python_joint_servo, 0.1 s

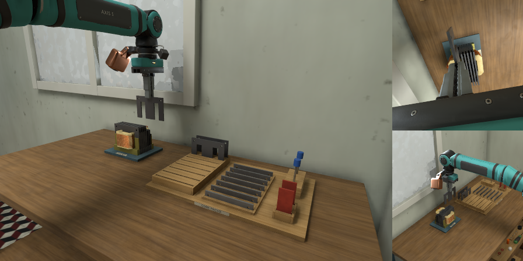R joints 20 16 72 0 91 -86, 779 -258 226, 0 0 -100, -92 40 0, 3. Camera -12 -509 324, 96 10 -27, 11 -99 1
arm.servo_j([0.344, 0.287, 1.263, -0.002, 1.587, -1.504])
arm.gripper.move(0.003)

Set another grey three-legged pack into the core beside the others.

arm.servo_j([0.272, 0.300, 1.251, 0.003, 1.586, -1.433])
arm.gripper.move(0.000)
